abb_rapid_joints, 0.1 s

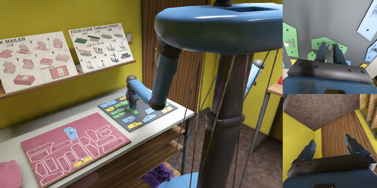R joints 64 -3 125 31 -103 -51, 341 -490 173, 57 0 -82, 0 100 0, 94. L joints 13 9 92 0 -101 101, 483 309 32, 0 0 -100, -91 -41 0, 26. Torso joints 719. Base. Camera -814 637 846, 85 -26 -46, -30 -95 -2
T_ROB_R: MoveAbsJ [63.9,-3.2,125.3,31.5,-103.1,-51.5], vmax, fine, tool0;
T_ROB_R: g_MoveTo 94.0;
T_ROB_L: MoveAbsJ [13.1,9.3,91.7,0.0,-101.1,100.9], vmax, fine, tool0;
T_ROB_L: g_MoveTo 25.7;
Set_torso [719.5];
Set_base [0.0,0.0,0.0];

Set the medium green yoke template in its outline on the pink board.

T_ROB_L: MoveAbsJ [13.1,9.2,91.2,0.0,-100.5,100.9], vmax, fine, tool0;
